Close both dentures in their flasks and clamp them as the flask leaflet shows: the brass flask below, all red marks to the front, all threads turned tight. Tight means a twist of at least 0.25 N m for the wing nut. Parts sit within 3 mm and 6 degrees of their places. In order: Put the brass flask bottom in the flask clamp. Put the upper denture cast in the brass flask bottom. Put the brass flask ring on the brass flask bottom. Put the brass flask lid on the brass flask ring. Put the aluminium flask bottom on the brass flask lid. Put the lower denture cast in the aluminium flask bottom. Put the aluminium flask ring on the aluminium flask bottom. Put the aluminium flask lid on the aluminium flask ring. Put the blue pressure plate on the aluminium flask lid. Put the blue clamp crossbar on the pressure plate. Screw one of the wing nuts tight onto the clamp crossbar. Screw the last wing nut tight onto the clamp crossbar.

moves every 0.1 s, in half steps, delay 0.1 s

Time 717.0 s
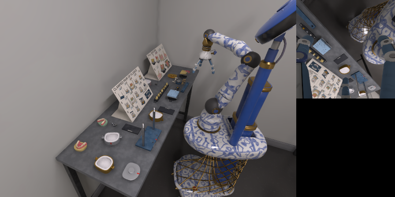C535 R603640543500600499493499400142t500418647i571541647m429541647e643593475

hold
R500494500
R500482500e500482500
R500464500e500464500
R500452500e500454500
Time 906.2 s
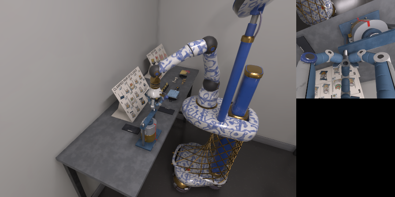C535 R511670470500600500404500473015t500485632i513507632m486508632e584575486

R500512500
R502510501
R500510500
R500510500
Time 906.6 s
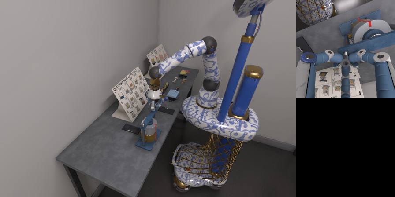C535 R511673470500600500404500473015t500485632i513507632m486508632e583576486

R500510500
R500510500
R500510500
R500510500
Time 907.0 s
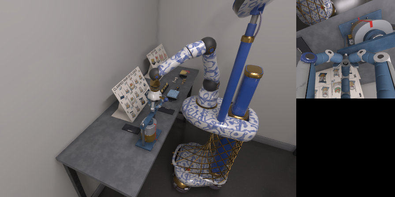C535 R511675470500600500404500473015t500485632i513507632m486508632e582576485

R500510500
R500510500
R500500500
Rt500512491i478493484m521490483
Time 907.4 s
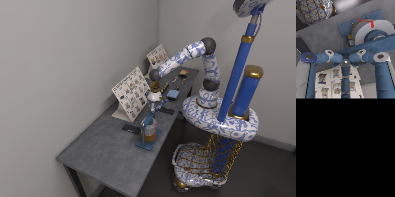C535 R511676470499600500404499473015t500485631i514507632m486508632e582576485

hold
hold
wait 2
R500500500498546499500t500511493i480494486m520491485
R500500500499592497500t500507495i486495491m514494490
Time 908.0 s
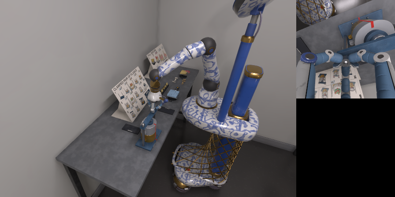C535 R511676470500600500404500473015t500485632i513507632m486508632e582576485

R500500500501614498500t500502498i494499497m505497497
R500500500500608500500t500499500i499500500m500499500
R500498500500570500500t500499500i501501500m499500500
R500494500500530500500e505502489
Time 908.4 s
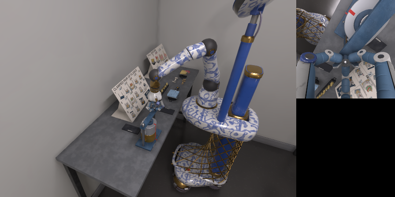C535 R511676470500600500409500542016t500484632i514507632m486508632e583577482

R500494500t500499500
R501492503t500498499i501502499m499501499
R498492503t500491500i506506499m493504499
R495492504t500497500i503504499m497502499
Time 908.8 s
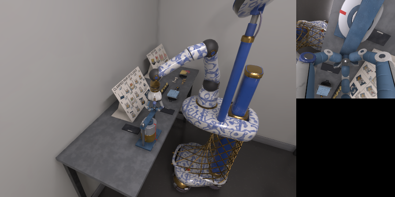C535 R511675470500600500416500554020t500482632i516508633m484509633e584577480

R495494504t500494501i507507500m494503501
R495494504t500498501i504505500m498501501
R490496500t500493501i508507500m494504501
R485498494t500498500i503504500m498501500
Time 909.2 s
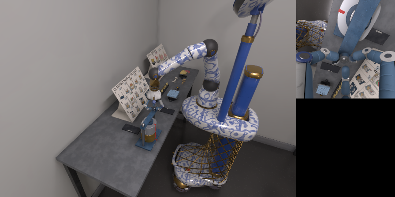C535 R510674470500600500415500553034t500476632i523513632m479512633e583577481

R477498491t500494500i505503500m494503500
R470496491t500498500i500499501m498501500
R465496498t500494503i504501504m494504504
R464496507t500498501i500499501m498501500
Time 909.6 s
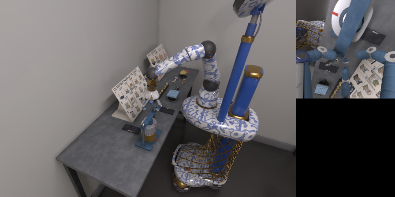C535 R505673469500600500415500553045t500470633i528517632m474515633e580580479

R467494516t500495504i504502505m494503505
R471494524t500497502i502501502m497502502
R479492530t500493507i505503507m494504507
R486492534t500496504i501500501m499501501
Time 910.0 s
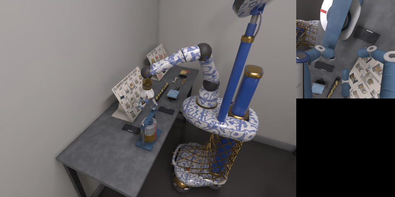C535 R498672472500600500415500553054t500466636i531518637m469517637e575582478

R497494537t500493506i505502506m495503506
R505496535
R517496529t500501501
R526498523t500505498
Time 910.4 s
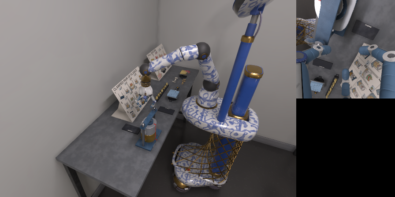C535 R497671478500600500416500554068t500456643i536520643m464521643e574581481

R532500513t500506498
R534500500t500503498
R532500488
R529500483t500498500
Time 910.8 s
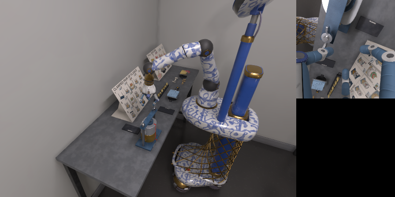C535 R503671481500600500416500554064t500464641i537521644m463521644e579578484

R522500476t500496502
R513500470t500494503
R502500465t500493503e501506481
R494500467e496512478
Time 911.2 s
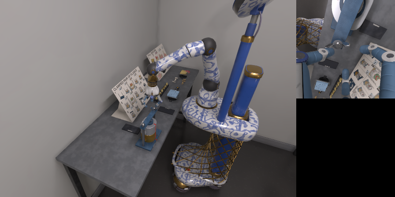C535 R507671477500600500416500554064t500464641i537521644m463521644e582577484

R483502471t500495502
R476500478
R470500487t500497501
R467500494
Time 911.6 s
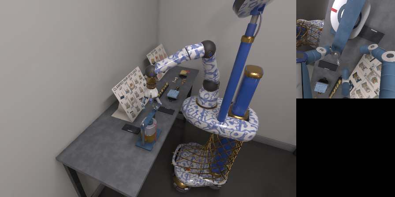C535 R505671471500600500415500553069t500457644i537521644m463521644e580579480

R467502506
R470500516t500502500
R477500523t500504500
R485500529t500505500
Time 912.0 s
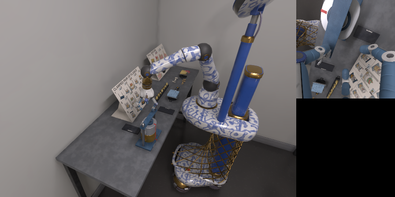C535 R498671471500600500415500553071t500454645i537521644m463521644e575582478

R494500533t500506499
R503500534t500506499
R513500531t500506499
R521500526
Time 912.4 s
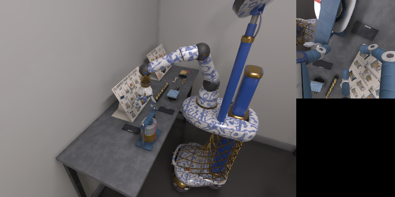C535 R497671477500600500416500554069t500457644i537521644m463521644e574582480

R530500521t500503500
R532500510t500501500
R533500498t500499500
R531500487t500497500
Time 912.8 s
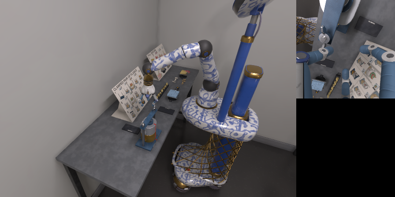C535 R502671481500600500416500554065t500463644i537521644m463521644e578579483

R526500479t500496500
R521500473t500494501
R511500471t500494501
R501500467t500494501
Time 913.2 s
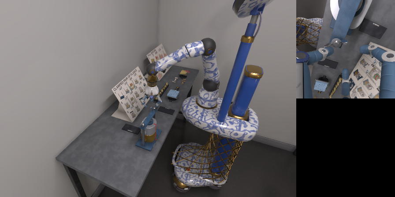C535 R507671478500600500416500554065t500463643i537521644m463521644e582577484

R490500469t500495501
R482500470
R473500479
R469500488
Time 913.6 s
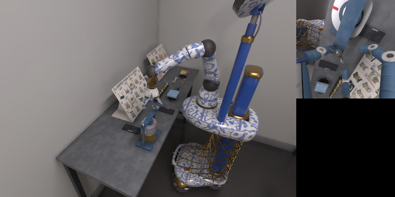C535 R506671471500600500415500553069t500457644i537521644m463521644e580579481

R468500500e476516486
R471502507t500502499e478516490
R480500508e486510495
Rt500504499
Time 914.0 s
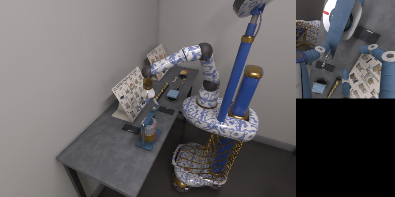C535 R500671470500600500415500553071t500454645i537521644m463521644e576582478

Rt500505500
R500500500t500506500
R498500503t500506500
R492500512
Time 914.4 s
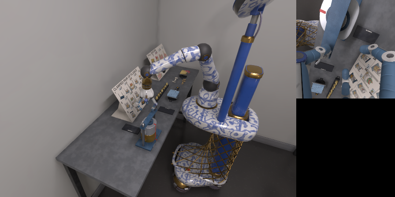C535 R499671471500600500415500553070t500456644i537521644m463521644e575582478

R485500521t500505499
R487500530
R496500534
R507500532
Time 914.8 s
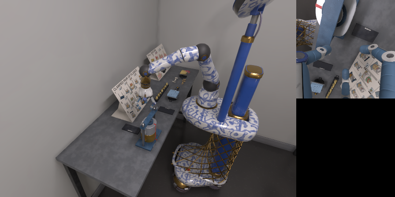C535 R496672474500600500416500554068t500458644i537521644m463521644e573583479

R516500530
R523500523
R529500515
R533498506501498498500t500499500
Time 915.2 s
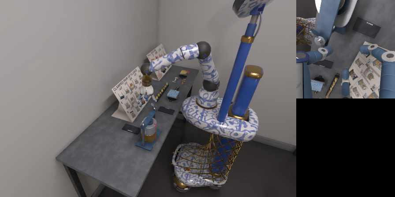C535 R499672480500600500416500554066t500462643i537521644m463521644e575580482

R534500497t500498500
R529500486t500496500
R525500478t500495501
R516500470t500494501
